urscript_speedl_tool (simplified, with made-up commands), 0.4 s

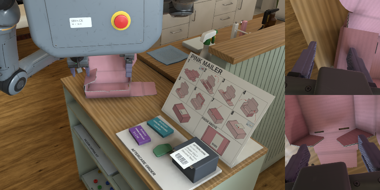R -66 701 1249, -5 99 -14, -7 14 99, 93. L -302 701 1223, -3 92 39, 100 0 8, 59. Base. Camera 801, 0 56 83, 100 -1 0

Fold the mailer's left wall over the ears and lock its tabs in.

right: speedl(in_tool([-0.009, -0.026, 0.037, 0.00, -0.01, 0.01]), a=5)
right: rq_move(2)
left: speedl(in_tool([0.000, 0.000, 0.000, 0.00, 0.00, 0.00]), a=5)
left: rq_move(94)
set_base([0.000, 0.000, 0.000])
